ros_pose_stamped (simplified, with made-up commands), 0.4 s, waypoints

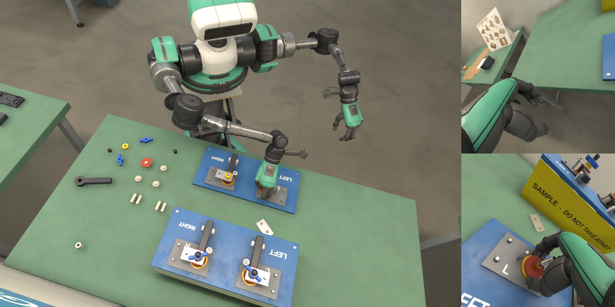R 583 57 35, 3 0 -100, 82 -56 3, 37, tips 15 19 124, 24 71 126, 6 72 125, -10 43 56, -22 42 51. L 479 399 151, 1 -1 -100, -100 -10 -1, 36, tips 15 -21 125, 24 -72 125, 6 -72 125, -10 -40 66, -21 -39 59. Base. Camera 920 -288 990, -47 23 -85, 32 95 8
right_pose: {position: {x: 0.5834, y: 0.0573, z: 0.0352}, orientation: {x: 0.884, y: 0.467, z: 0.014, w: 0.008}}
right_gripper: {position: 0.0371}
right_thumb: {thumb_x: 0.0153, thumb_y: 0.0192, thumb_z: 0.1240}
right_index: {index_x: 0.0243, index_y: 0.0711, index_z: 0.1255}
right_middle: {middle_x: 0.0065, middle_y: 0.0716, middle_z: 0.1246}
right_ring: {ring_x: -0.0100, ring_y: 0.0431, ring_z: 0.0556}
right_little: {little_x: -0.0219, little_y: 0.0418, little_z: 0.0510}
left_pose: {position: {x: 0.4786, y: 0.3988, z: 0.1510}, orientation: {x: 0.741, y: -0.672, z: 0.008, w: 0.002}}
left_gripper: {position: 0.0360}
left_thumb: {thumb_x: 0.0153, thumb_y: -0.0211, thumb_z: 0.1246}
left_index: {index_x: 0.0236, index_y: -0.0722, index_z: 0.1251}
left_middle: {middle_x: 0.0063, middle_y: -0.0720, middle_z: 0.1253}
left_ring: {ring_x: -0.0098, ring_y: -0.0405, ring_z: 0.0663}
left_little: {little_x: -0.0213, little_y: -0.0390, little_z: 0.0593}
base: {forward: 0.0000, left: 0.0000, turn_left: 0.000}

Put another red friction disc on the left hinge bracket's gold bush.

right_pose: {position: {x: 0.5831, y: 0.0574, z: 0.0341}, orientation: {x: 0.884, y: 0.467, z: 0.013, w: 0.007}}
right_gripper: {position: 0.0417}
right_thumb: {thumb_x: 0.0151, thumb_y: 0.0176, thumb_z: 0.1241}
right_index: {index_x: 0.0243, index_y: 0.0739, index_z: 0.1255}
right_middle: {middle_x: 0.0065, middle_y: 0.0743, middle_z: 0.1244}
right_ring: {ring_x: -0.0101, ring_y: 0.0433, ring_z: 0.0552}
right_little: {little_x: -0.0214, little_y: 0.0414, little_z: 0.0514}
left_pose: {position: {x: 0.4785, y: 0.3987, z: 0.1510}, orientation: {x: 0.741, y: -0.672, z: 0.008, w: 0.002}}
left_gripper: {position: 0.0357}
left_thumb: {thumb_x: 0.0154, thumb_y: -0.0215, thumb_z: 0.1246}
left_index: {index_x: 0.0236, index_y: -0.0723, index_z: 0.1251}
left_middle: {middle_x: 0.0063, middle_y: -0.0720, middle_z: 0.1252}
left_ring: {ring_x: -0.0099, ring_y: -0.0401, ring_z: 0.0658}
left_little: {little_x: -0.0210, little_y: -0.0390, little_z: 0.0593}
base: {forward: -0.0001, left: -0.0002, turn_left: 0.000}
